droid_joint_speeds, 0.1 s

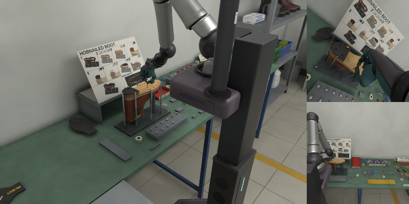R joints -12 44 -21 134 -21 -38 24, 443 -19 266, 4 0 -100, 100 0 4, 1, tips 18 34 107, 18 56 108, 7 44 67, -10 42 59, -21 40 54. Torso joints 940. Base. Camera -424 847 846, 60 -63 -49, -73 -69 0

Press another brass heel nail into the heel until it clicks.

[-0.36, -0.12, 0.03, -0.26, 0.30, 0.47, 0.02, 1.00, 0.000, 0.000, 0.000, 0.000, 0.000, 0.000, 0.000, 0.000, 0.000, 0.000, 0.000, 0.000, 0.000, 0.000, 0.000, 0.004, 0.000, 0.000, 0.00]
